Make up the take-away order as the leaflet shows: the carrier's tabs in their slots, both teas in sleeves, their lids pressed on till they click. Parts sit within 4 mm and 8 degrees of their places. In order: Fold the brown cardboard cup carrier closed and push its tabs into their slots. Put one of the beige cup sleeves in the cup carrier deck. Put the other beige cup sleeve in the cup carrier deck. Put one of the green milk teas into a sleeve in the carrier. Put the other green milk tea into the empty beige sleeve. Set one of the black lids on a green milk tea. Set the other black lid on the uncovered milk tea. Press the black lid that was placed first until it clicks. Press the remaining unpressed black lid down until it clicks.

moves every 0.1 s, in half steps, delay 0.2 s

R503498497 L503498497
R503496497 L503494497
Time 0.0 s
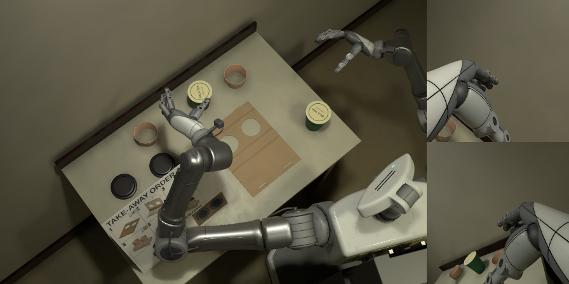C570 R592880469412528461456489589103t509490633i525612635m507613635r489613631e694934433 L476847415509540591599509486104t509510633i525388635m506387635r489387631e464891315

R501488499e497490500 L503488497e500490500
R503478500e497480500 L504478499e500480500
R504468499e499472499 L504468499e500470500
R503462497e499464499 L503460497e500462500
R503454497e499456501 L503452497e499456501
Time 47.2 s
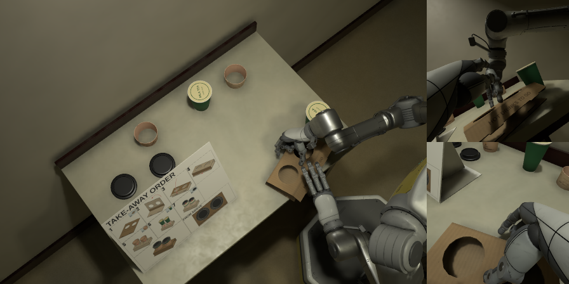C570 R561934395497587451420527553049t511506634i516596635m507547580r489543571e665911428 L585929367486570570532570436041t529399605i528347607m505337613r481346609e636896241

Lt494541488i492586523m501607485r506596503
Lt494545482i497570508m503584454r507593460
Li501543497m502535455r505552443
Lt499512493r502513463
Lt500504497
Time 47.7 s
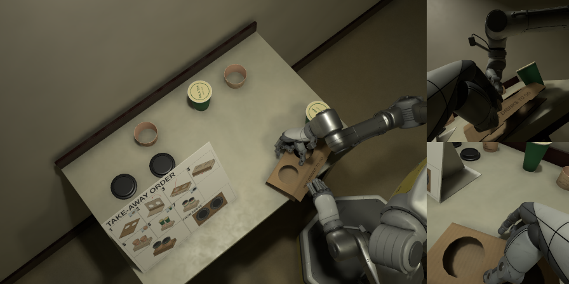C570 R561934395497587451420527553049t511506634i516596635m507547580r489543571e665911428 L585929367486570570532570436000t523444592i517436638m506451594r488452594e636896241

Rt500501500 Lt500502499i500503499m500500495r500500497
L506502507
R504502499 L513508522t500501499r500500499
L515512534
R504502499 L512516536
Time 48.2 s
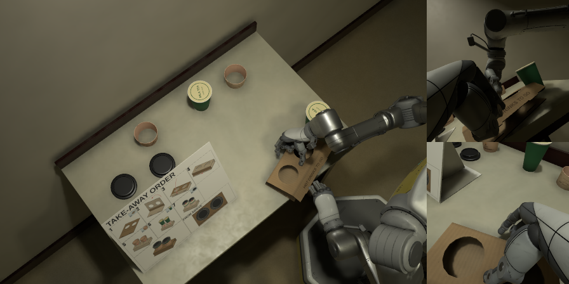C570 R561934395497587452420527553049t511506634i516596635m507547580r489543571e665911428 L585929368486570570532570436000t522452587i519449634m506453581r489456572e637896241

R506502499 L506518529
R505502497 L502518520
R504500497500498500500 L497518513
R504500497 L493518507
R504502497500500500500t500499500 L491516506
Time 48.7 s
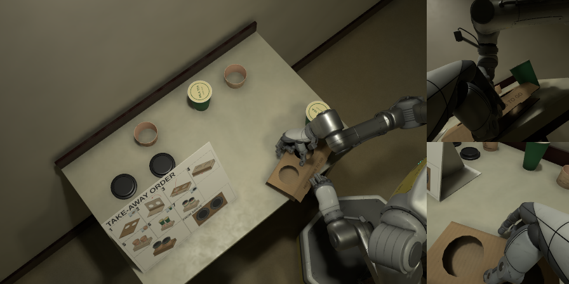C570 R562935395497587451420527553048t511507634i516596635m507547580r489543571e666911428 L587934376486570570532570436000t522453587i519449634m506453580r489457571e638901249

R506502499 L491512506
R506502499 L491510506
R505502497500500500500 L489510508
R505502497 L487510509i500498501
R505502497498500498500 L487510509
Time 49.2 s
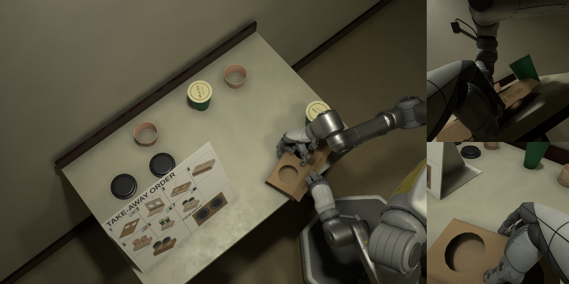C570 R563935395498587451420527553049t511506634i516597635m507547580r489543571e667912428 L584939379486570570532570436000t522453587i519450634m506453580r489457571e635904252

L487508507i499496501
L487506507
Ri500496500 L489504506i499494502
Ri500495501 L491502506i499493503
Ri500493501 L493500506
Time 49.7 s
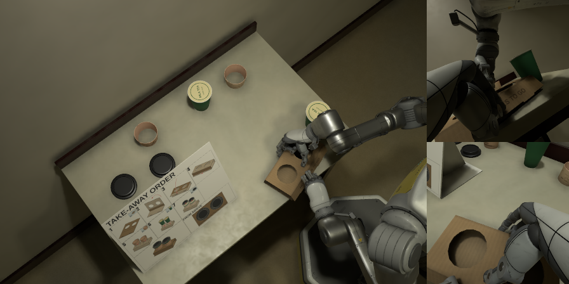C570 R563935395498587451420528553051t511506634i516600635m507547580r489543571e667912428 L581941381486570570532570436000t522453587i519453633m506453580r489457571e632906254

L493498506i498492503
Ri500491501 Li498491503
Ri499490501 Li498489503
Ri499489501
Ri500488501 L498498502i498491503
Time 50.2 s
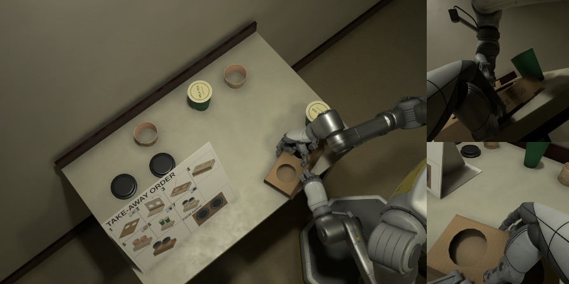C570 R563935395498587451420528553051t511506634i517601635m507547580r489543571e667912428 L579941381486570570532570436000t522453587i519453633m506453580r489457571e631907255

R505502497i500487501
Ri500486501 Li498490503
Ri500485501 Li498487504
Ri500485500
Ri500484500 L496496503i497486504
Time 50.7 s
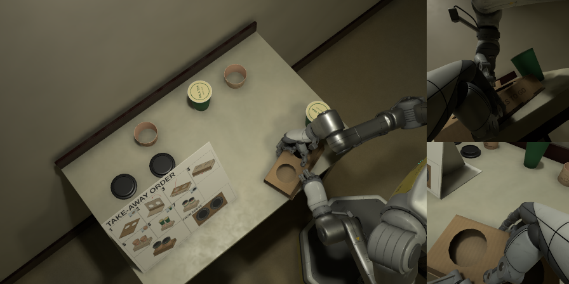C570 R563935395498587451420528553051t511506634i516600635m507547580r489543571e667912428 L579941382486570570532570436000t522453587i519452633m506453580r489457571e631907255

Ri500484500 L495496505
L495494505i497485504
L495494505
R505500495i501485501 L493496506i497485504
Ri501484501 Li497485504
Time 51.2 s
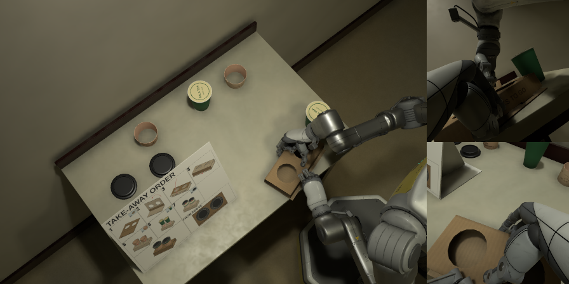C570 R563936395498587451420528553050t511506634i515598635m507547580r489543571e667912428 L579941382486570570532570436000t522453587i519451634m506453580r489457571e630908255

L496496503i497484504
Ri501484500
Li497485504
Ri501483500 Li497484504
R507502494500500500500i501483500 L498500502
